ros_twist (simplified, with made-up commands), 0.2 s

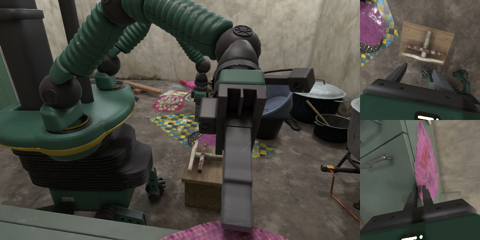R 481 -654 808, -13 -90 -42, -6 -42 91, 15. L 476 263 492, -7 1 -100, -17 -98 0, 79. Base. Camera 443 -796 972, -5 90 -43, 100 5 -2

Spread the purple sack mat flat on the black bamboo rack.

right_twist: {linear: {x: 0.000, y: 0.000, z: 0.000}, angular: {x: 0.00, y: 0.00, z: 0.00}}
right_gripper: {position: 0.000}
left_twist: {linear: {x: 0.000, y: 0.000, z: 0.000}, angular: {x: 0.00, y: 0.00, z: 0.00}}
left_gripper: {position: 0.079}
cmd_vel: {linear: {x: 0.000, y: 0.000}, angular: {z: 0.00}}
